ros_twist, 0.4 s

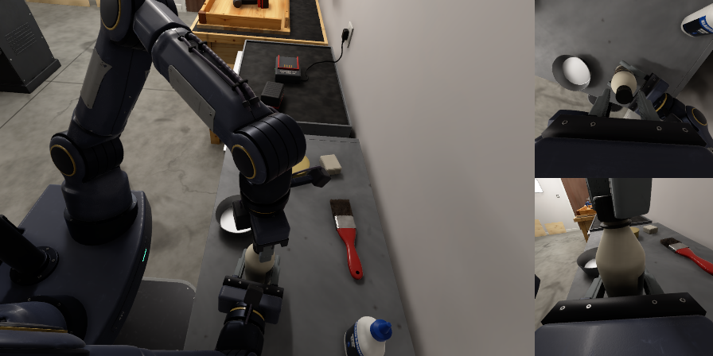R 465 22 63, 14 96 -26, 99 -15 0, 57. L 461 4 172, 0 0 -100, 31 -95 0, 48. Camera 457 -241 619, 1 66 -75, 100 5 6

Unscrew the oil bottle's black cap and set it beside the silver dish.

right_twist: {linear: {x: 0.000, y: 0.000, z: 0.001}, angular: {x: 0.00, y: 0.00, z: 0.00}}
right_gripper: {position: 0.050}
left_twist: {linear: {x: 0.001, y: -0.001, z: 0.002}, angular: {x: 0.00, y: 0.00, z: 0.68}}
left_gripper: {position: 0.019}
